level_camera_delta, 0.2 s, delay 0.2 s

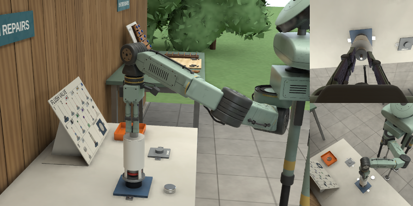R -62 456 1244, 0 100 0, 21 0 98, 32. Base. Camera 691, 1 29 96, 100 -2 0

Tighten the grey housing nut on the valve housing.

R500500500500535500489 B500500500
